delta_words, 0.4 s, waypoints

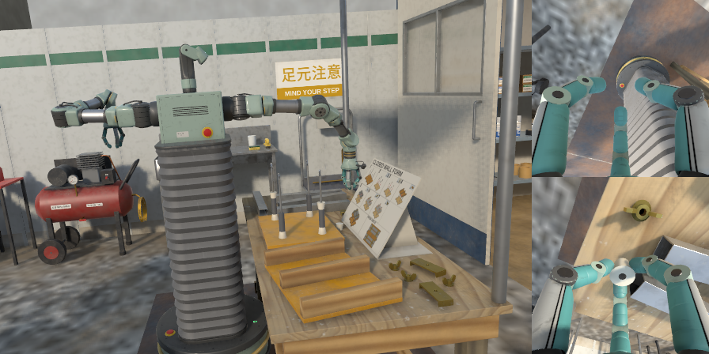R 405 514 2055, 0 100 0, -99 0 -11, 21, tips 0 -17 146, 18 10 146, -15 8 146. L -796 222 2099, 0 100 0, 45 0 89, 41, tips 0 28 146, 25 -14 147, -25 -14 147. Base. Camera 537, -1 21 98, 100 7 0

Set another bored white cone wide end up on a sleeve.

R left 78 up 153 away 33 tipaway 0 close 15t500507497i490494496m510495495 L right 0 tipaway 0 open 1t500500500i501500500m500500500 B500500500
